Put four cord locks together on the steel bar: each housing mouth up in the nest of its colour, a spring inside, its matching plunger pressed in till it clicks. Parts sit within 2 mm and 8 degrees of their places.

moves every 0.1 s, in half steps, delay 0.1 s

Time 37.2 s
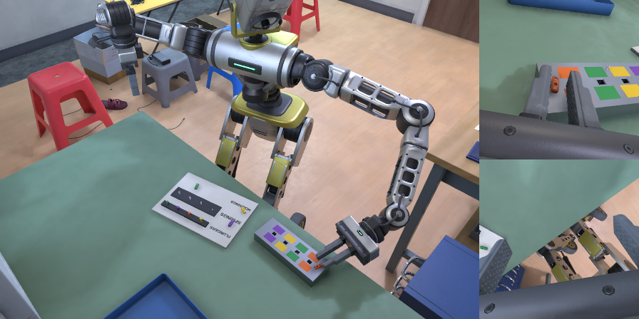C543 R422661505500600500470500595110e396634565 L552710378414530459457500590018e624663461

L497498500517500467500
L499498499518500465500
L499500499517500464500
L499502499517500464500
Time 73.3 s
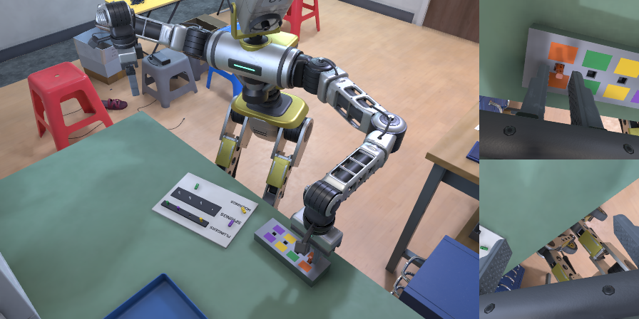C543 R422661505500600500470500595110e396635565 L547709382500600500432500573022e595655436

L499492499500566500500
L500500500500590500500
L500500500500602500500
L500500500500608500500
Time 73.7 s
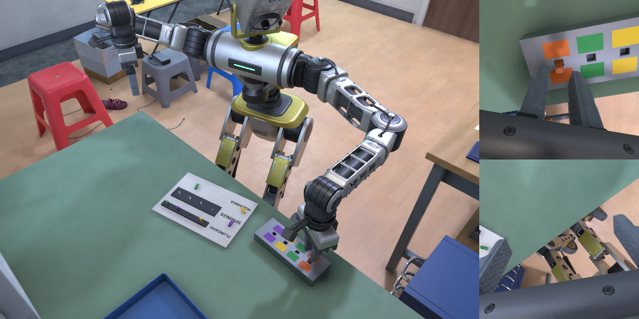C543 R422661505500600500470500595110e396635565 L547707382500600500476500597022e595654436

L500500500500606500500
L500500500500598500500
L497498503500582500500
L482484516500554500500
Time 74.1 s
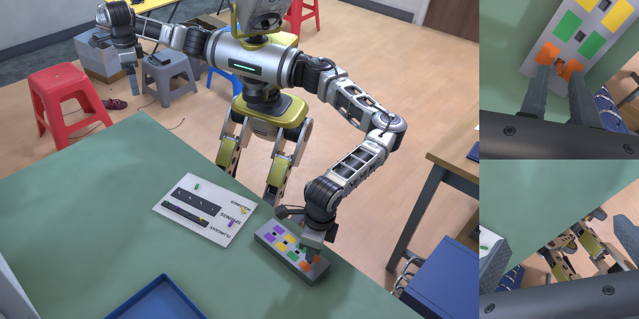C543 R422661505500600500470500595110e396635565 L547707382500600500548500588022e595655436

L463472534497528500500
L443470554496524502500e501484501
L429478566494530500500
L424486572493534499500
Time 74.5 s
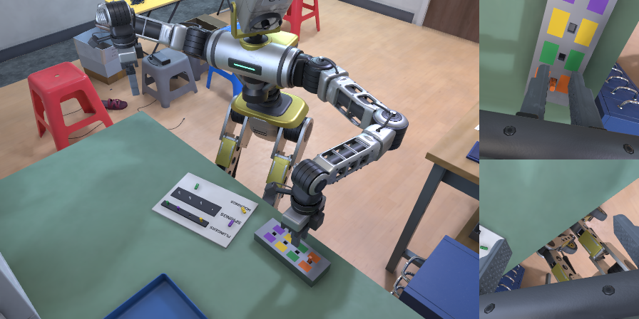C543 R422661505500600500470500595110e396634565 L538702390499600498569502573022e595653436

L423492573492536500500
L423494573493536502500
L423498573494534500500
L421500572493534499500
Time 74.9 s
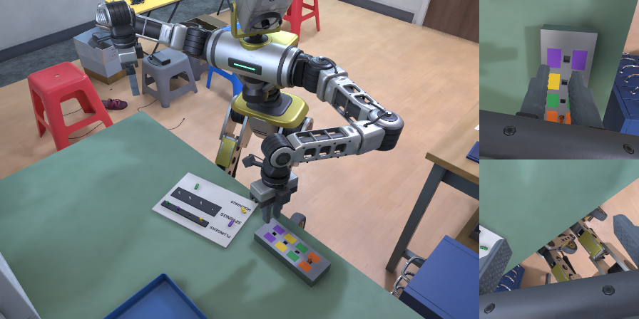C543 R422661505500600500470500595110e395634565 L521700406498600492585506552022e591652434

L421502572493536499500
L421504572493536499500e444492484
L423506573491536498500
L424508572491536498500
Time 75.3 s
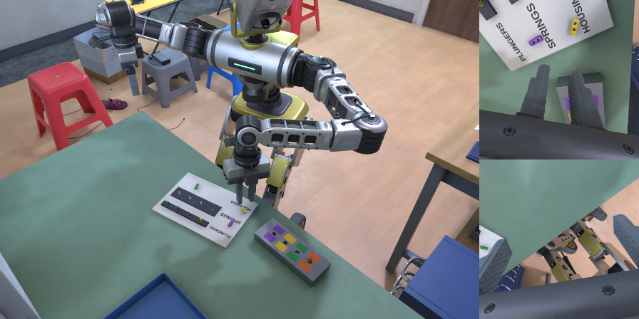C543 R422661505500600500470500595110e396634565 L505700421496599486596507527022e580651431

L424510572493534496500
L423514570491534495500
L421518572491536495500
L424524572490536496500
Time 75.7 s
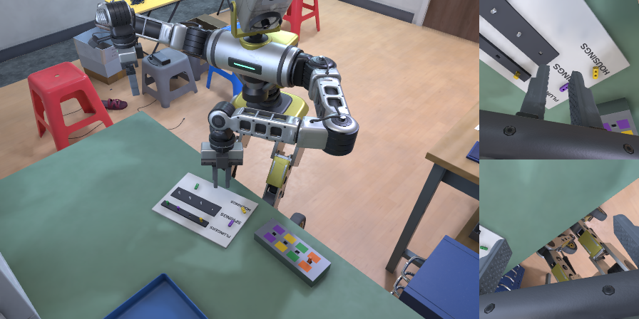C543 R422661505500600500470500595110e395634565 L488703437496598481600505501022e563651429

L427528569491534498500
L435536560493528496500
L447542549494524495500
L467540530497514497500
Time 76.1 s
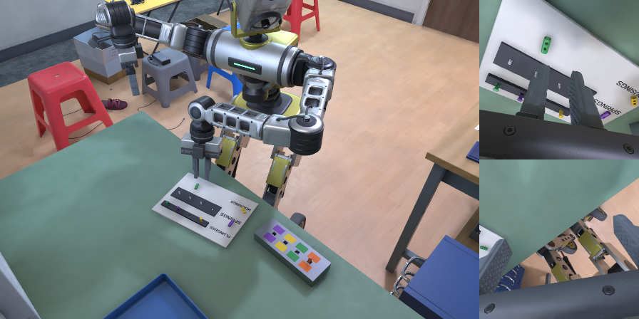C543 R422661505500600500470500595110e395634565 L474710451494597476598501478022e544653432

L485530513500506500500
L497516503
hold
L500500500
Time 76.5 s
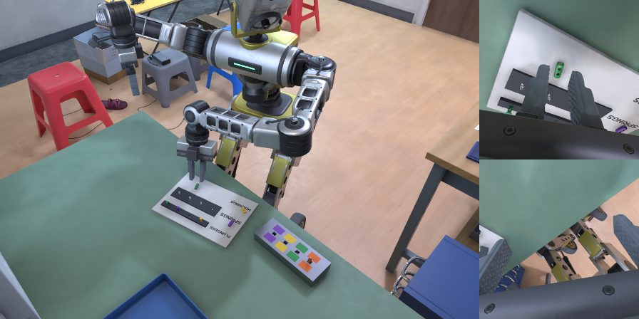C543 R422661505500600500470500595110e395634565 L471715454494597476596500473022e538656434

hold
L500502500
L500512500
L500522500
L500524500
L500520500
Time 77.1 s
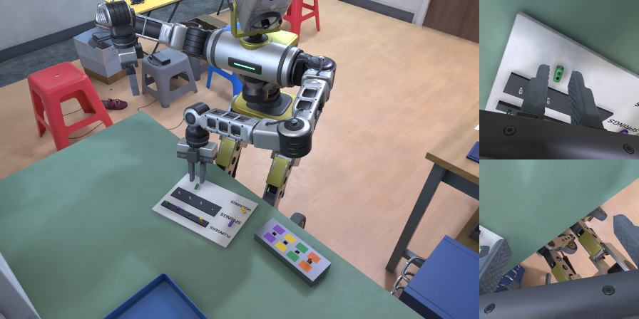C543 R422661505500600500470500595110e395634566 L471717454494597476596500473022e538657434

hold
hold
L500500500
L500500500499500501485
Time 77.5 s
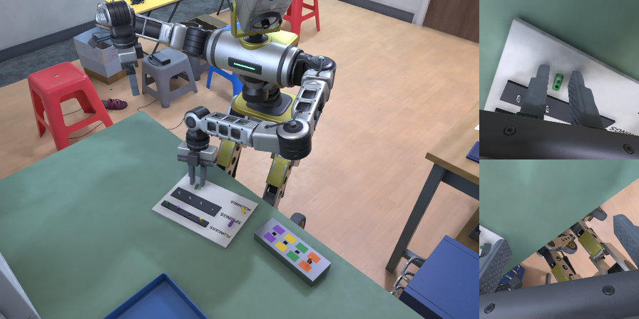C543 R422661505500600500470500595110e395634566 L471720454493597476596500473022e538658434

hold
hold
hold
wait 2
L501488499500498500500
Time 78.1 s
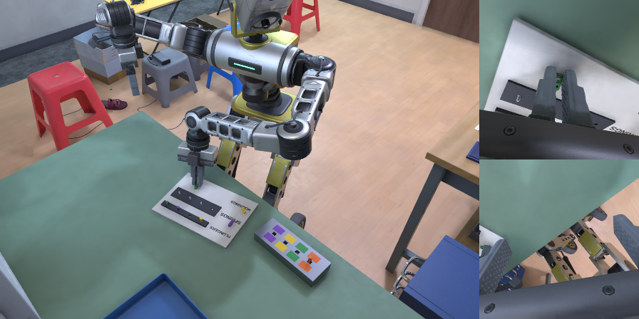C543 R422661505500600500470500595110e395634566 L471720454493597475596500473008e538658434

L504474496499496501500
L514464488498488509500
L523462478495478514500
L527468473495470517500
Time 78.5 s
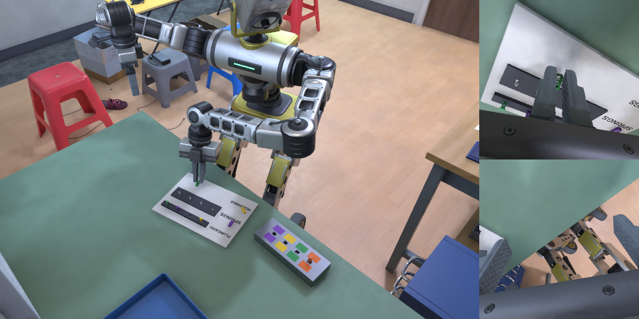C543 R422661505500600500470500595110e395634566 L473714452491596473598504480008e540656433

L529476475495468520500
L530482473497468521500
L530484473495468523500
L530488473495468523500
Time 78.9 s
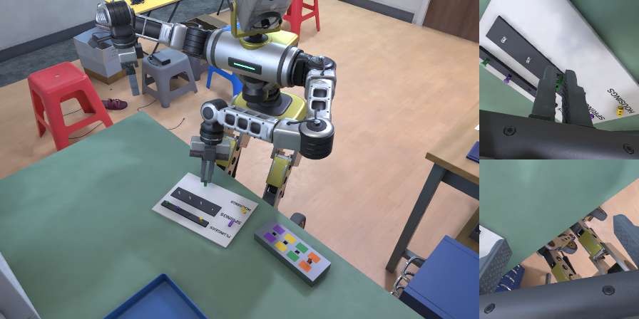C543 R422661505500600500470500595110e395634566 L479709446483593467598519503008e550655430

L531488472497470524500
L530490470500470524500
L530490470500470524500
L531492472500470524500
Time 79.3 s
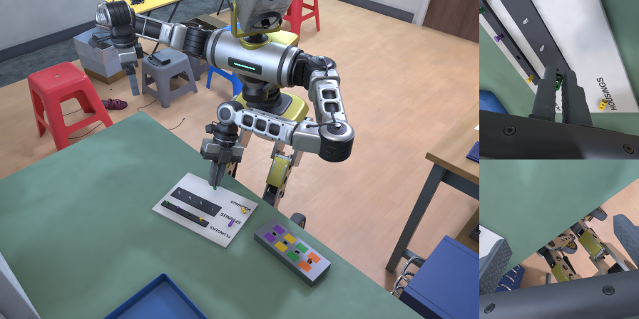C543 R422661505500600500470500595110e395634566 L485707440475589461590536524008e562656429

L533492470500472524500
L531494472501472525500
L531494472501472528500
L533494470501472528500
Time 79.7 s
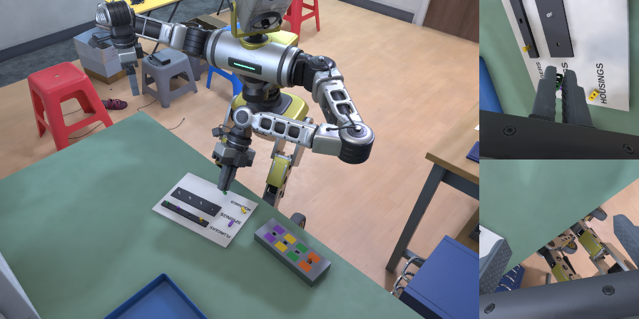C543 R422661505500600500470500595110e395634566 L492705434468584456575551542008e575658430

L533494470503472527500
L531496472504474528500
L530496470504474528500
L533496470506474529500
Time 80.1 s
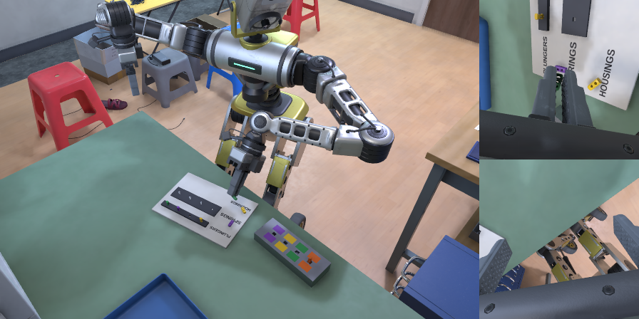C543 R422661505500600500470500595110e395634566 L499704428460577450552564557008e588661433

L533496470506476529500
L533496470506476529500
L531498469507476531500
L531498472507478531500
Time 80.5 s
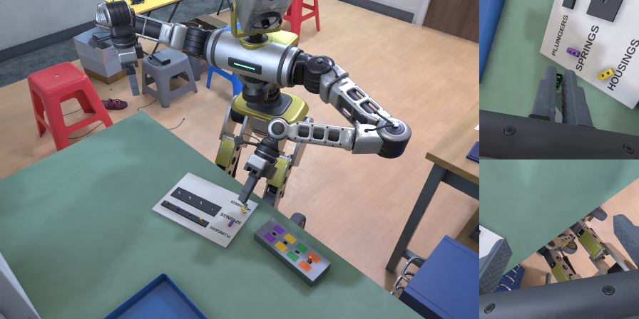C543 R422661505500600500470500595110e395634566 L506703421454570446526569567008e601663440

L531498472507480531500
L531498472509480532500
L533500470509480532500
L533500470509480532500
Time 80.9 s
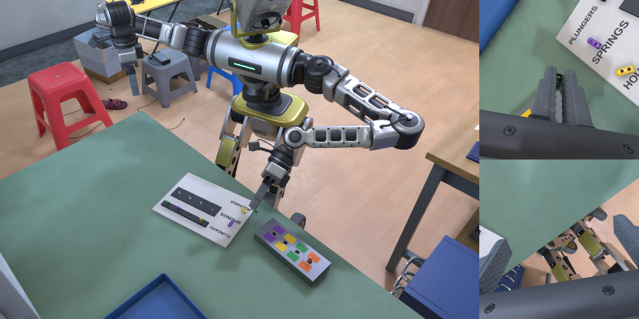C543 R422661505500600500470500595110e395634566 L512703415447562442499568573008e612662448

L533500470510480534500
L533500470511482532500
L531500472510484531500
L520500481507488522500
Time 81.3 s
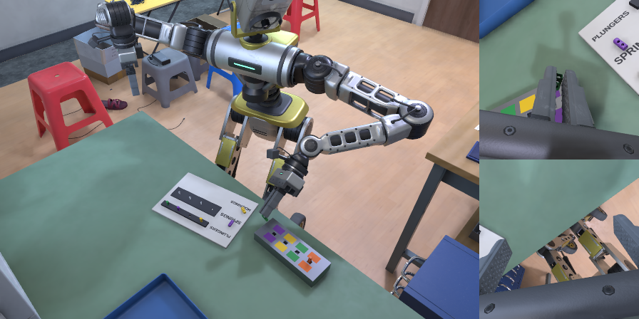C543 R422661505500600500470500595110e395634566 L519703408441553439473558577008e620660455

L509500490505494513500
L505500494503498506500
L507502495503498506500
L505500494503496506500
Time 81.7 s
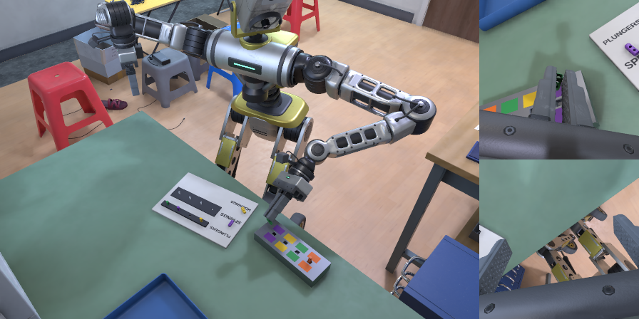C543 R422661505500600500470500595110e395634566 L522703406439550438464553577008e623659458

L505500494502496507500
L505500494500498506500
Re500500500 L505500494502498504500e505506507
Re500498500 L504500496503498506500e505514507
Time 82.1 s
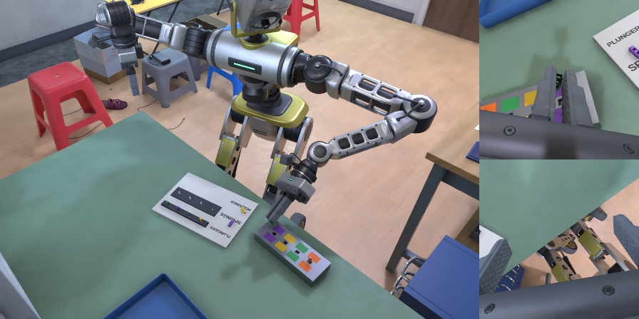C543 R422661505500600500470500595110e395634566 L523703405438548437460550577008e623658459

L503502497503498506500e503514508
L507500495502496507500e506512511
L508500494503496508500e505514513
L510500492503496511500e508514515
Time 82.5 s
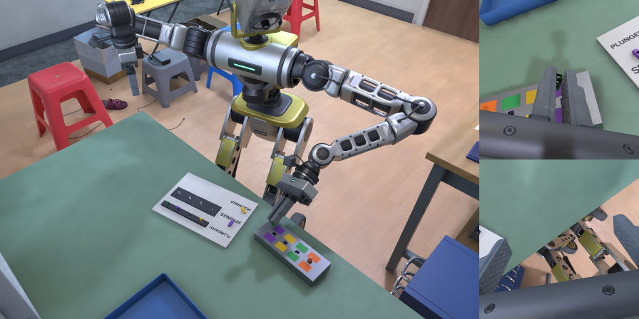C543 R422662505500600500470500595110e396634566 L524703404438546437456547577008e624661461

L511502488503496511500e509518517
L511504488503496511500e505524515
L511500488503494511500e508518515
L512500490503494511500e506514514
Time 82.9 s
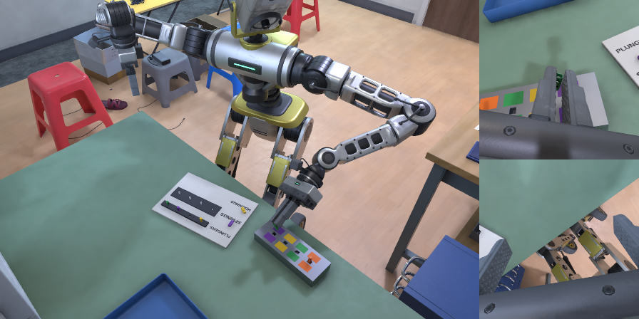C543 R422661505500600500470500595110e396634566 L526703402436543436451541577008e626664464

L516502485508494518500e505526521
L524502479511492526500e507548536
L533504473514488532500e508554542
L533506470514488535500e503552538
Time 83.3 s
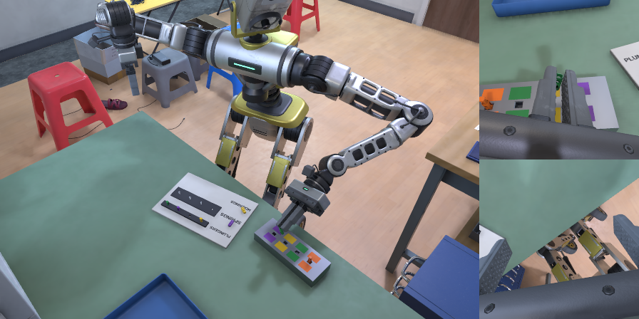C543 R422661505500600500470500595110e396634566 L530703398433537435441527576008e628670469

L531508469513490533500e501538528
L534510469513492531500e501522520
L531512472510494525500e500506508
L524516479506496514500e500498500
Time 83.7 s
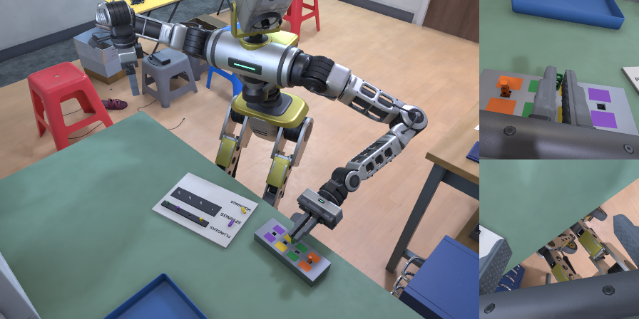C543 R422661505500600500470500595110e396634566 L537705391430528434432504573008e628678475

L514514488e500496497
L505506494e500498497
L501500499500500500500
hold
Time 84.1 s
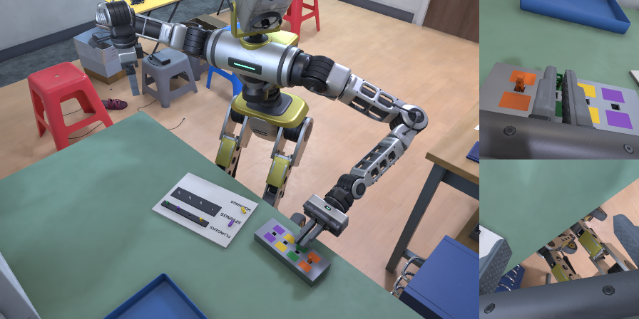C543 R422662505500600500470500595110e396634566 L540707389430526434431500573008e628677475

hold
L500504500
L499512501
L499516501
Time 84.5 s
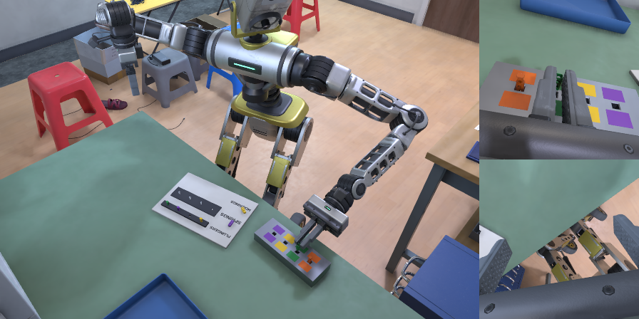C543 R422661505500600500470500595110e396634566 L540708389430526434431500573008e628677475

L500516500
L501514499
L500514500
L500510500
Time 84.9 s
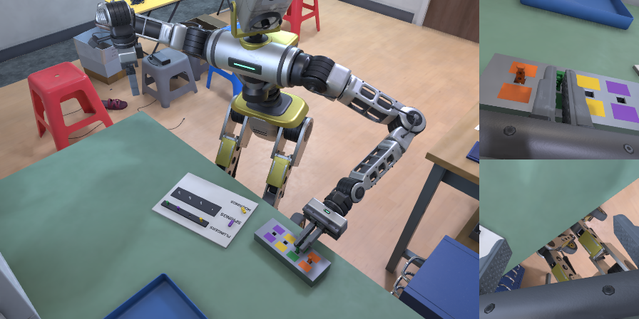C543 R422661505500600500470500595110e396634566 L540711389430526434431500573008e628679475

L500506500
L500504500
hold
hold
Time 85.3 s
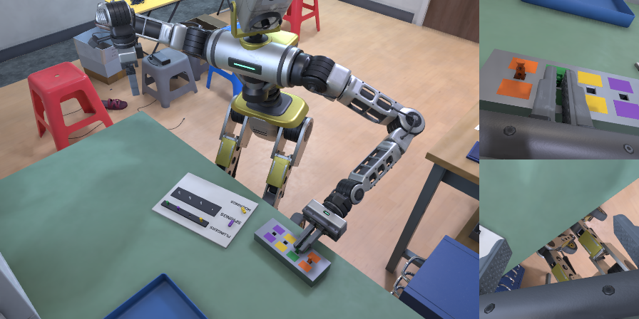C543 R422661505500600500470500595110e396634566 L540713389430526434431500573008e627680475

L500500500499500501514
hold
hold
hold
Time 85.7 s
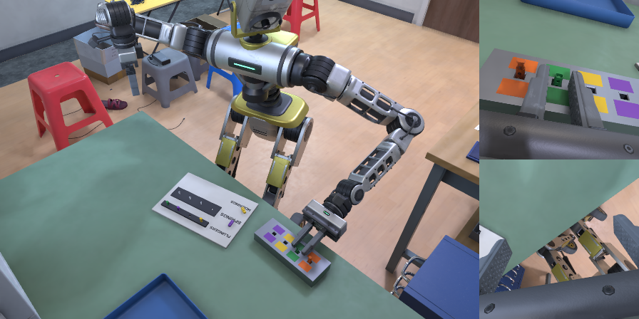C543 R422661505500600500470500595110e396634566 L540713389430525433431500573022e627681476

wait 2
L500486500
L496474502503500500500
L479464514510500495500
L459462527516498488500
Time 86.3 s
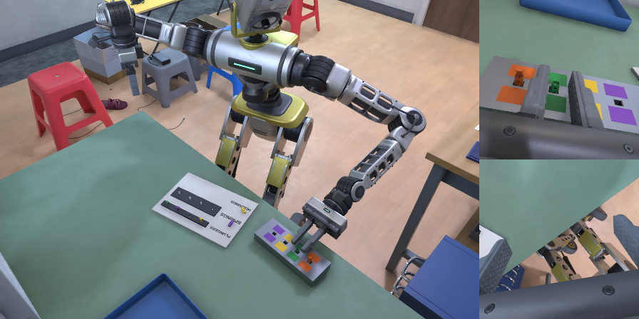C543 R422661505500600500470500595110e396634566 L539709389430527434431499573022e628679475

L444468538523498483500
L438478541529498480500
L442486540527496479500e468512449
L447492538527496479500e451544453
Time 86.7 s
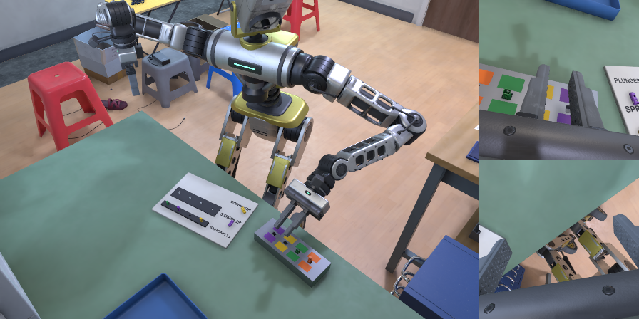C543 R422661505500600500470500595110e396634566 L527703397436547439430496571022e625678469

L444496541529496480500e430560447
L437496543530496479500
L436498544530496476500
L436498544530496476500
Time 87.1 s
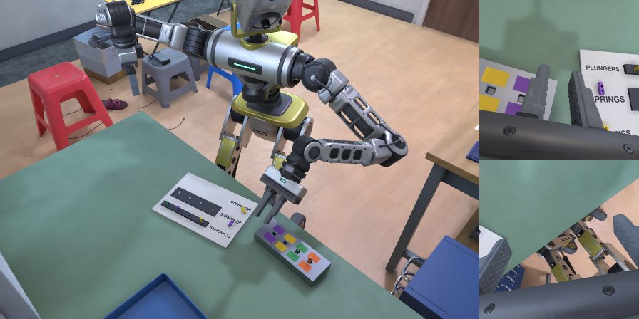C543 R422661505500600500470500595110e396634566 L515702406446568449426492567022e611688458

L437500543530494476500
L437500543529494475500
L437504543529494475500
L437506543527494476500e393480460
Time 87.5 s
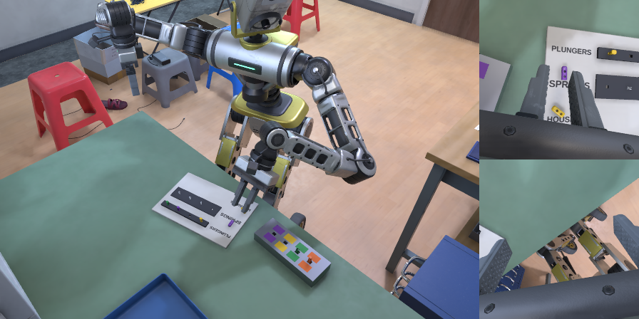C543 R422661505500600500470500595110e396634566 L501702416462585464423492563022e586693444

L437510543527494476500e405462462
L437512543529492475500e411454467
L438516544529492475500e411454476
L440518542527494476500e416454486
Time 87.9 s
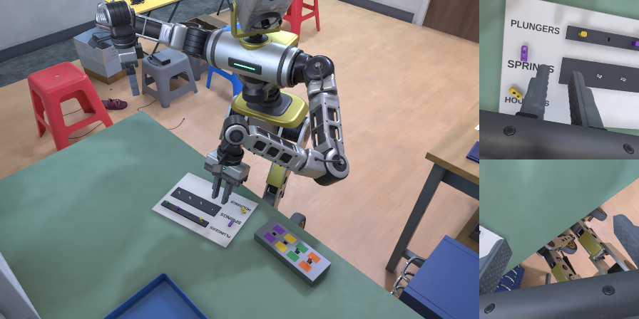C543 R422661505500600500470500595110e396634566 L487705425481596482418495557022e564686436

L445528539524494476500e423458492
L449534535522494479500e431464499
L462536524516496485500e453474501
L479530514508498494500e480480498
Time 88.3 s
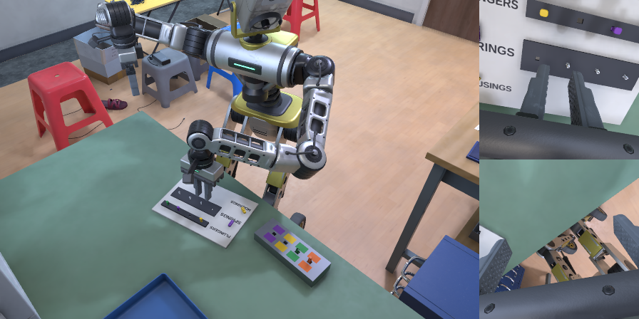C543 R422661505500600500470500595110e396634566 L476711433498600498415500553022e548677435

L493520505e497490497
Le501496499
L500502500500500500500
L500500500
hold
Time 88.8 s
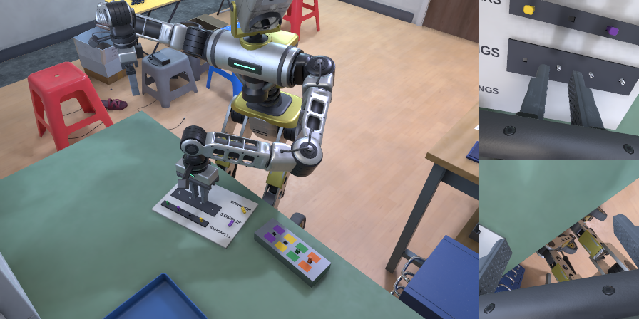C543 R422661505500600500470500595110e396634566 L475714434500600500415500552022e545674434

L500508500
L500520500
L500524500
L500520500
